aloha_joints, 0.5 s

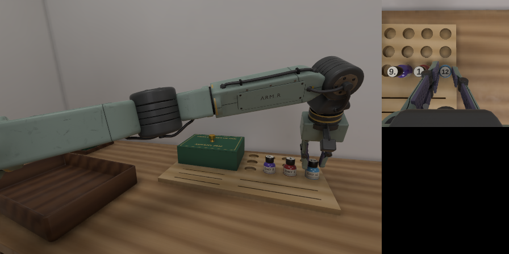R joints 32 94 82 41 -62 -89 -70, 755 -555 67, 44 -1 -90, -2 -100 0, 29. Torso joints 613. Base. Camera 184 -436 293, 90 38 -23, 38 -92 -6
[0.565, 1.638, 1.436, 0.711, -1.085, -1.562, -1.230, 0.24, 0.613, 0.000, 0.000, 0.000]

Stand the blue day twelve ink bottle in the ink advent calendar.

[0.565, 1.638, 1.436, 0.711, -1.085, -1.562, -1.229, 0.10, 0.613, 0.000, 0.000, 0.000]
